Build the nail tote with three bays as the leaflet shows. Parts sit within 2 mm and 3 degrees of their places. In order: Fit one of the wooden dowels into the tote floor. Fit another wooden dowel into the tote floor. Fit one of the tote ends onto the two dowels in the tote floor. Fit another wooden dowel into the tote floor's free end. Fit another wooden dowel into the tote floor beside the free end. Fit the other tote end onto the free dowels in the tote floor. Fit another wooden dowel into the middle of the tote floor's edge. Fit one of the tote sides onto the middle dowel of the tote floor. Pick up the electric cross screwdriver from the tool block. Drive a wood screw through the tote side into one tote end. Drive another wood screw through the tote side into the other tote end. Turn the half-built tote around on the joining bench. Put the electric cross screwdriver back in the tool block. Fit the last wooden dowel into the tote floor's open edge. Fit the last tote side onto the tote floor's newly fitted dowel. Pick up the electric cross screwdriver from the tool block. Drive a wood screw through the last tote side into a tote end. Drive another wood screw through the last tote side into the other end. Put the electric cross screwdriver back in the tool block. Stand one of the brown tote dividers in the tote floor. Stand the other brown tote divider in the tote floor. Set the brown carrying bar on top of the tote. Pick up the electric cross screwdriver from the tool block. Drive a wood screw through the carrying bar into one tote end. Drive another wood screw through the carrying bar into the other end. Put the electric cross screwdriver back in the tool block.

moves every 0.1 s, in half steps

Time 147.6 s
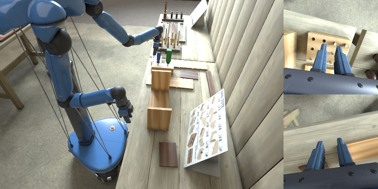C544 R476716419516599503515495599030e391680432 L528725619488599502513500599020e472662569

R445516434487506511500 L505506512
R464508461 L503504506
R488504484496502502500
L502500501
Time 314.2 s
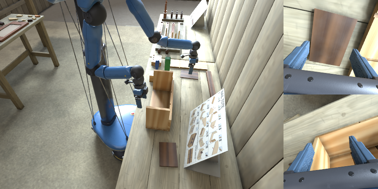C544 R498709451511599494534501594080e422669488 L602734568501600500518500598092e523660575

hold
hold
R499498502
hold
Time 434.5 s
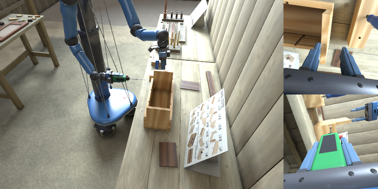C544 R463723531599499485500400502046e364665576 L538691519507600495522504597045e489653590

R528508486504506502500 L496510466516486522500
R542502490 L496504488
R536498496502500500500
hold
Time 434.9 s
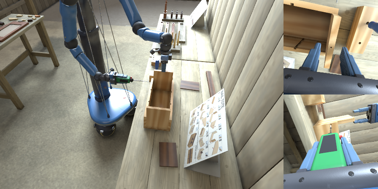C544 R470724528599500484500400500046e365667569 L537692516500600500518500598045e494646582

hold
L500500502500500502500
R500498500
L500500498500500500500
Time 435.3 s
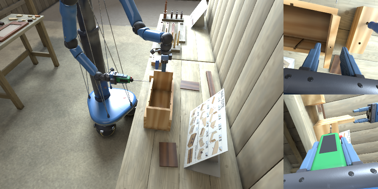C544 R470724529599500484500400500046e365667569 L537692517500600500518500598045e494646582

R506498500 L498520500
R512498500498500500500 L498552500
R516498498 L498580502
R516500496 L500596500
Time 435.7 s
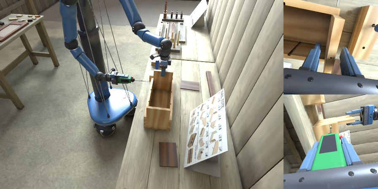C544 R473724528599500484500400501046e366667567 L537705516500600501518500598045e493647583

R516500498 L500586500
R518498498 L500560500
R518498498 L500532500
R516500498
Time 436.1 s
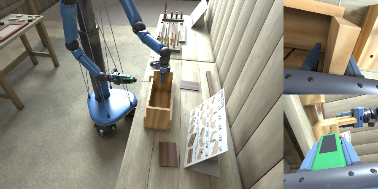C544 R476724528599500484500400500046e368668565 L537717516500600500518500598045e494646582

R510500498
hold
hold
L498500500500500500460
L498500502500500500460
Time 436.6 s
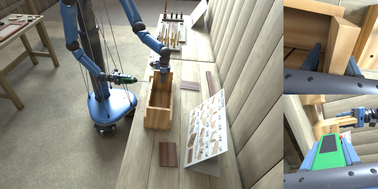C544 R477725527599500484501400500046e369669564 L537717516500600500517500598045e494646582

L498500502500500500460
hold
L500500500500500500469
hold
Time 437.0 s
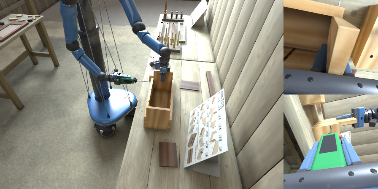C544 R477725527599500484501400500046e369669564 L537717516500600500517500598020e494646583

hold
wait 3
R506498500 L498504500
R512498498 L496510500
R516498498 L494514502
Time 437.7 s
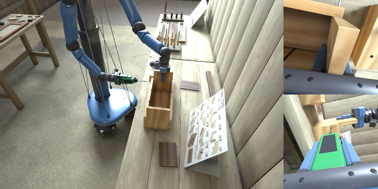C544 R478725527599500484500400500046e369669563 L537717516500600500517500598020e494646582

R520498496 L490518502
R526498494 L490520502
R532496492
hold
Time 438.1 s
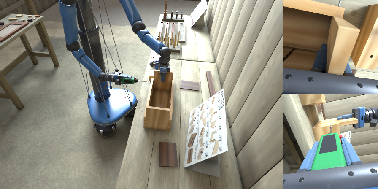C544 R478725527599500483500400501046e370669563 L537717516500600500518500598020e494645582

hold
hold
hold
hold
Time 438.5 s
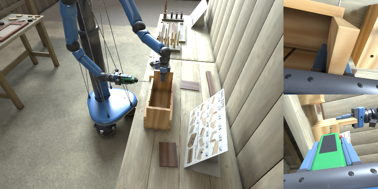C544 R479725527599499483500400501046e370669562 L537717516500600500518500598020e494645582

hold
R528496494
R532496494
hold
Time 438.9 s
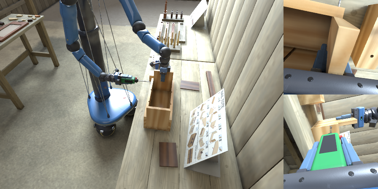C544 R479725527599499483499400501046e370669562 L537717516500600500518500598020e494645582

R532496492
hold
R532496494
R532496494
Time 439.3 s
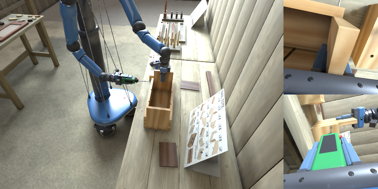C544 R480725527599499483499400501046e371669562 L537717516500600500518500598020e494645582

R532496492
R532496492
hold
R532496494
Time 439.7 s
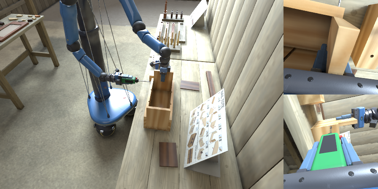C544 R480725527599499483499400501046e371669562 L537717516500600500518500598020e494645582

R532496494
R532496494
R532496492
R534496492
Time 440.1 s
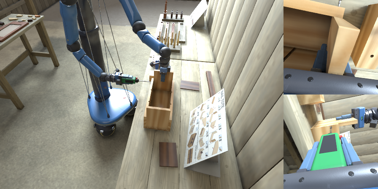C544 R480725527599499483499400501046e371670562 L537717516500600500518500598020e494645582

hold
hold
R532496494
hold
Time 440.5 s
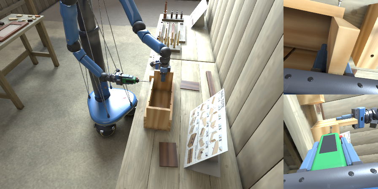C544 R481725527599499483499400501046e372670561 L538717516500600500518500598020e494645582

R532496494
R532496492
R532496492
hold
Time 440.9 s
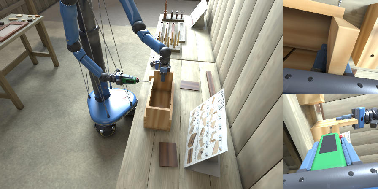C544 R481725527599499483499400502046e372670561 L538717516500600500518500598020e494645582

R534496494
hold
hold
R532496492
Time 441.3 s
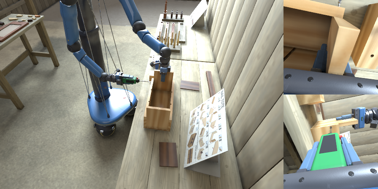C544 R482725527599499483499400502046e372670561 L538717516500600500518500598020e494645582

R534496492
hold
hold
R534496494
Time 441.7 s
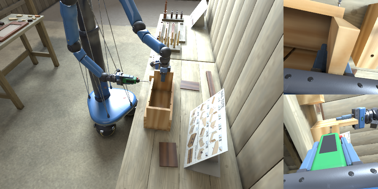C544 R482725527599499483499400502046e372670561 L538717516500600500518500598020e494645582

hold
R534496492
hold
hold
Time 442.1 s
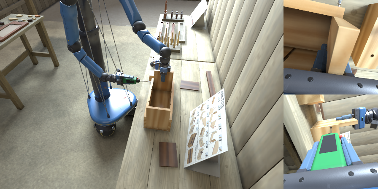C544 R482725527599499483499400502046e373670561 L538717516500600500518500598020e494645582

R534496494
hold
hold
hold
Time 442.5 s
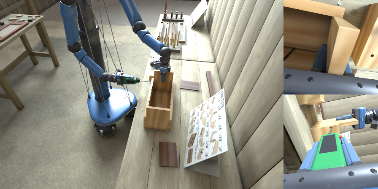C544 R483725527599499483499400502046e373670560 L538717516500600500518500598020e495645582

R534496492
hold
hold
hold
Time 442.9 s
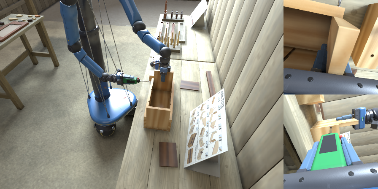C544 R483725527599499483499400502046e373670560 L538717516500600500518500598020e494645582

hold
R534496494
hold
hold
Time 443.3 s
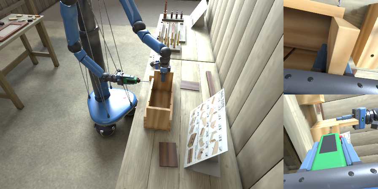C544 R483725527599499483500400502046e373670560 L538717516500600500518500598020e495645582

hold
hold
R532496494
hold
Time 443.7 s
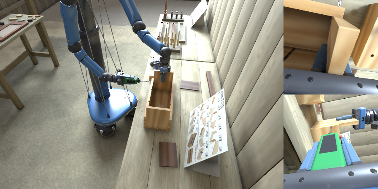C544 R484725526599499483500400502046e373670560 L538717516500600500518500598020e494645582

R532496492
R534496492
hold
hold
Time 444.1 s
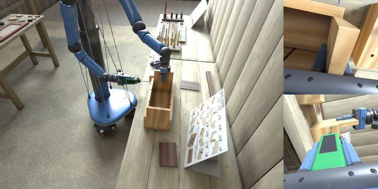C544 R484725526599499483500400502046e374670560 L538717516500600500518500598020e495645582

R532496494
R532496494
hold
R534496494
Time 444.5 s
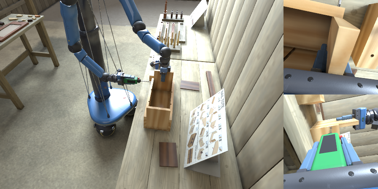C544 R484725526599499483500400502046e374670560 L538717516500600500518500598020e494645582

hold
hold
hold
R510496496 L486516502
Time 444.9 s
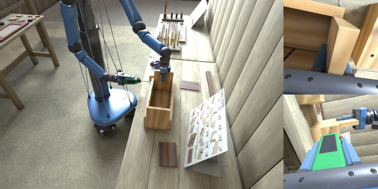C544 R484725526599499483500400503046e374670560 L538717516500600500518500598020e495645582

R488496500 L488510502
R468498504 L492506502
R456500508 L496502502
R468498506 L498500502
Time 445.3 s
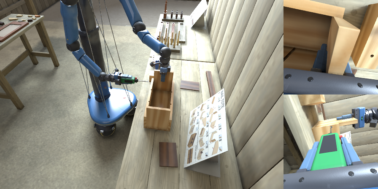C544 R478725527599501484501400500046e369669563 L537717516500600500518500598020e494646582

R488498502
hold
hold
L498500500500500500520
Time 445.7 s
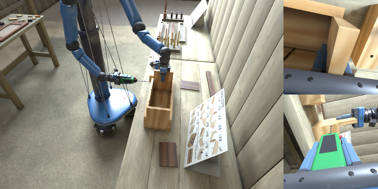C544 R477725527599500484501400500046e369669564 L537717516500600500517500598020e494646582

hold
hold
hold
hold
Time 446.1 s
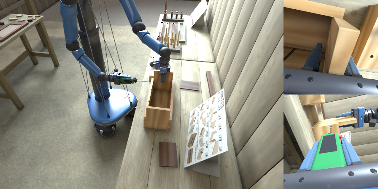C544 R477725527599500484501400500046e369669564 L537717516500600500517500598040e494646582

hold
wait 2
R494498500 L500466502
R490498502 L500428502
R488498502 L500404500
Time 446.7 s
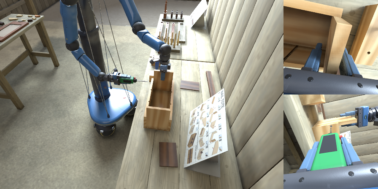C544 R476725527599501484501400500046e368668565 L537709516500600500517500598040e493647583

R486498504 L500398500
R484496508498498500500 L500416502494502498500
R482492516496494500500 L502444506486504494500
R480478532490486500500 L506460524476510488500
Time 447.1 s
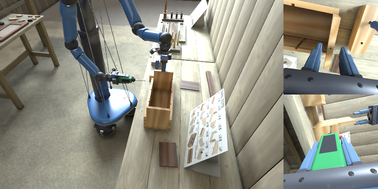C544 R473724529599500486501400502046e366668567 L537692517502600494519505598040e492649585

R477466550486480500500 L510462542466514482500
R485456560480472500500 L511460570466516476500
R499446564474466498500 L509460596470514474500
R513444560470464498500 L505466612478512476500
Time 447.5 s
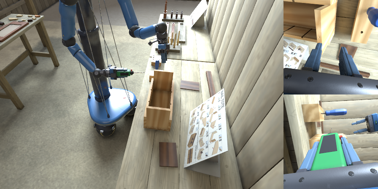C544 R470715541600500506499401517046e360665573 L539683531516594470532524592040e484663604

R521446556470464496500 L501474618488510478500
R527448552468464496500 L495482618496506480500
R532450550464462496500 L487488620500506484500
R537452552462460496500 L479498622506506486500
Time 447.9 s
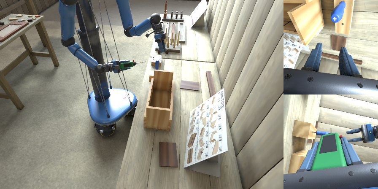C544 R476704553594503533490409539046e360665571 L538678557527589463541524588040e472670623

R543454552460460496500 L473506622512504488500
R549454550456458498500 L465518618516506494500
R556458547452458498500 L457530612520508498500
R568462541450462503500 L447550603524510504500
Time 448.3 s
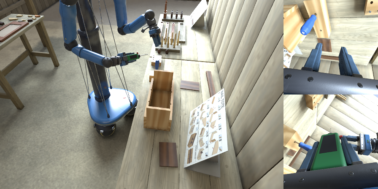C544 R486695564580518557473426562046e367669563 L531681583531590470547513588040e456672637

R580464537448466507500 L439568589528514510500
R588464529450474509500 L435584567528518516500
R592466519454486510500 L434592545526520520500
R584470509464496510500 L442586527522520518500
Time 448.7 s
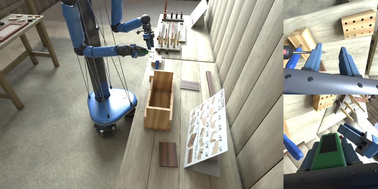C544 R505687571566546560463450579046e389672553 L517699597518597486557501582040e443670645

R566476503476502510500 L454570512518518516500
R538486500488504506500 L470542504510512510500
L486516502
hold
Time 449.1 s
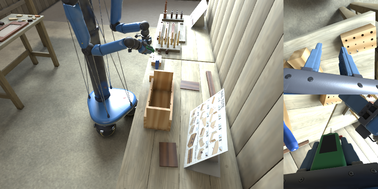C544 R515685571564556553467458585046e400671551 L510709599510599493564499577040e440669648

hold
hold
hold
R502498500 L502500498
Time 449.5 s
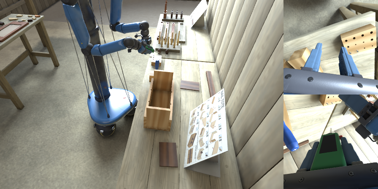C544 R514684571565555553467458584046e399671551 L510709599510599493564499577040e440669648

L502500498
R500498500
L500498500
hold
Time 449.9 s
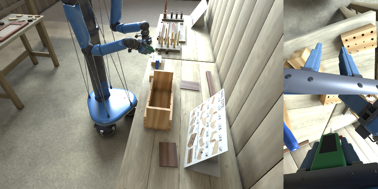C544 R515684571565555553467458584046e400671551 L510709599510599493564499577040e441669648

hold
B501502500
B506510500
B513521500
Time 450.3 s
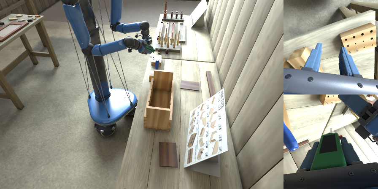C544 R515684572565555553467458584046e401671552 L512709599511599493564499577040e442669649

B517527500
R512504504498500502500 B514522500
R508502504 B507510500
hold
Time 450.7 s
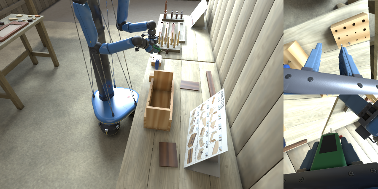C544 R529686576564557552467459585046e412671555 L525710603509599492564500577040e453669652

hold
hold
hold
hold
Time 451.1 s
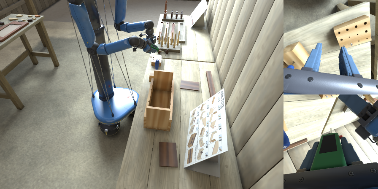C544 R524684574565555552467459585046e410671555 L520708602511599493564498577040e452669651

hold
hold
hold
hold
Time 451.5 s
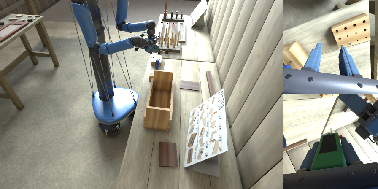C544 R527685575564556552467459585046e411671555 L523709603510599493564499577040e452669651

R522494488496506510500
R556492475492512524500
R580490459486518538500
R583488443478520544500
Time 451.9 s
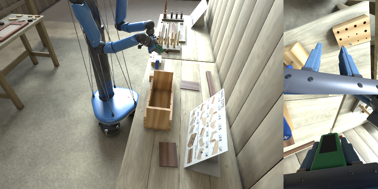C544 R536684570558569544481459589046e426668553 L521709602510599493564499577040e452669651

R565484435470518546500
R541484434466514548500
R523490438466512548500
R511496444466510548500
